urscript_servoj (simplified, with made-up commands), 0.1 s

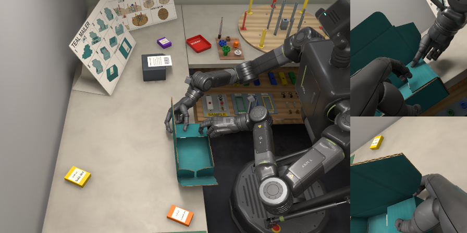R joints 41 20 -34 95 45 -60 85, 579 -9 823, 4 90 -44, 88 -24 -41, 51, tips 18 14 125, 24 80 125, 6 81 125, -10 41 64, -21 40 58. L joints 71 33 -88 131 7 -89 90, 452 32 846, 37 -14 -92, -92 9 -38, 55, tips 15 -12 124, 23 -82 125, 6 -82 126, -10 -40 66, -22 -39 60. Torso joints 214. Base. Camera 664 887 1922, -5 -66 -75, -100 5 2
right: servoj([0.7223, 0.3520, -0.5901, 1.6602, 0.7850, -1.0399, 1.4776])
right: rq_move(118)
right: set_thumb([0.018, 0.014, 0.125])
right: set_index([0.024, 0.080, 0.125])
right: set_middle([0.006, 0.081, 0.125])
right: set_ring([-0.010, 0.041, 0.064])
right: set_little([-0.021, 0.040, 0.058])
left: servoj([1.2476, 0.5765, -1.5298, 2.2939, 0.1214, -1.5579, 1.5679])
left: rq_move(108)
left: set_thumb([0.015, -0.012, 0.124])
left: set_index([0.023, -0.082, 0.125])
left: set_middle([0.006, -0.082, 0.126])
left: set_ring([-0.010, -0.040, 0.066])
left: set_little([-0.022, -0.039, 0.060])
set_torso([0.214])
set_base([0.000, 0.000, 0.0000])

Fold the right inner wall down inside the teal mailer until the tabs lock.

right: servoj([0.7410, 0.3745, -0.5813, 1.6554, 0.8304, -1.0643, 1.4532])
right: rq_move(112)
right: set_thumb([0.015, 0.013, 0.125])
right: set_index([0.024, 0.082, 0.125])
right: set_middle([0.006, 0.082, 0.125])
right: set_ring([-0.010, 0.041, 0.065])
right: set_little([-0.021, 0.040, 0.059])
left: servoj([1.1790, 0.5291, -1.6321, 2.2489, -0.1433, -1.5243, 1.6251])
left: set_middle([0.006, -0.081, 0.126])
left: set_little([-0.021, -0.039, 0.059])
